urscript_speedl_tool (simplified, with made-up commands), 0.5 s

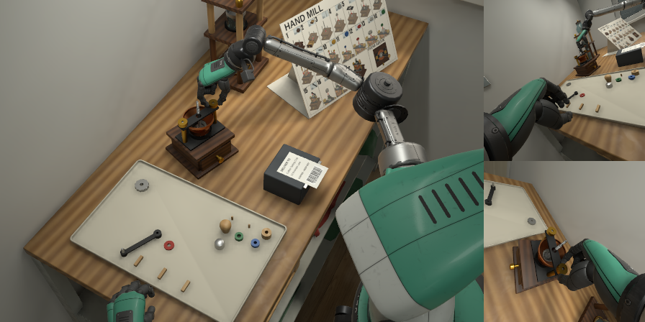R -83 990 1000, -2 100 0, -100 -2 -3, 9, tips 11 31 124, 18 65 125, 7 45 70, -10 42 62, -21 41 56. L -201 1035 453, 13 83 54, 20 51 -84, 16, tips 15 -32 124, 21 -62 125, 4 -62 125, -13 -63 122, -28 -65 109. Base. Camera 2004, -1 78 63, 100 1 0

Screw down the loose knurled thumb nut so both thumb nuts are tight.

right: speedl(in_tool([0.000, 0.000, 0.000, 0.00, 0.00, 0.00]), a=5)
right: rq_move(211)
right: set_thumb([-0.004, -0.037, 0.008])
right: set_index([-0.005, 0.036, 0.008])
right: set_middle([0.000, 0.000, 0.000])
right: set_ring([0.000, 0.000, 0.000])
right: set_little([0.000, 0.000, 0.000])
left: speedl(in_tool([0.000, 0.000, 0.000, 0.00, 0.00, 0.00]), a=5)
left: rq_move(213)
left: set_thumb([0.000, 0.000, 0.000])
left: set_index([0.000, 0.000, 0.000])
left: set_middle([0.000, 0.000, 0.000])
left: set_ring([0.000, 0.000, 0.000])
left: set_little([0.000, 0.000, 0.000])
set_base([0.000, 0.000, 0.000])
